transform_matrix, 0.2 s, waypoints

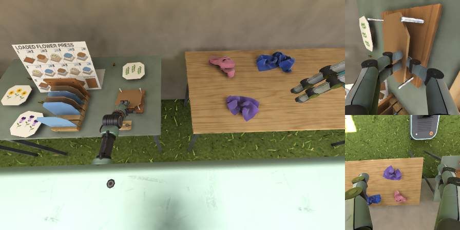R 278 -353 564, 0 0 -100, 0 100 0, 126, tips 0 -75 146, 12 74 147, -12 74 147. L 556 266 59, 74 0 -67, -67 1 -74, 0, tips 0 10 146, 12 -7 145, -12 -7 146. Base. Camera 114 -3 803, 45 -1 -89, -3 -100 0
right matrix: -1.000 -0.001 0.000 0.278 -0.001 1.000 0.001 -0.353 0.000 0.001 -1.000 0.564; gripper: 0.126; thumb: 0.000 -0.075 0.146; index: 0.012 0.074 0.147; middle: -0.012 0.074 0.147
left matrix: -0.003 -0.669 0.743 0.556 -1.000 0.008 0.004 0.266 -0.008 -0.743 -0.669 0.059; gripper: 0.000; thumb: 0.000 0.010 0.146; index: 0.012 -0.007 0.145; middle: -0.012 -0.007 0.146
base: 0.000 0.000 0.000

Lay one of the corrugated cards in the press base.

right matrix: -1.000 -0.001 0.000 0.278 -0.001 1.000 0.000 -0.353 0.000 0.000 -1.000 0.564
left matrix: -0.002 -0.672 0.740 0.554 -1.000 0.008 0.005 0.266 -0.009 -0.740 -0.672 0.042; thumb: 0.000 -0.006 0.138; index: 0.012 0.002 0.142; middle: -0.012 0.002 0.142
